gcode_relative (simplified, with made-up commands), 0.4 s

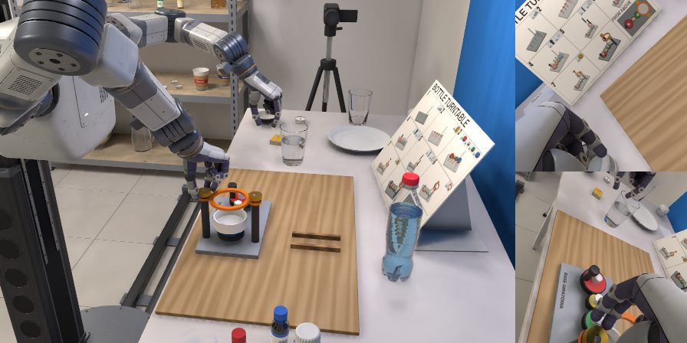R 381 -71 144, 0 0 -100, 40 92 0, 35, tips 15 22 124, 24 72 125, 7 71 125, -10 41 66, -21 39 59. L 470 309 152, 0 0 -100, -99 14 0, 14, tips 15 -26 124, 15 -68 126, 6 -43 74, -9 -40 66, -21 -39 59. Camera 632 -1004 689, -13 88 -46, 99 14 0

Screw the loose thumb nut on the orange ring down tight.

T1 G91 G1 X0.6 Y0.0 Z0.5 A0.0 B-0.3 C9.5 S35.0
T2 G91 G1 X0.0 Y-0.1 Z0.0 A0.0 B0.0 C0.0 S14.4
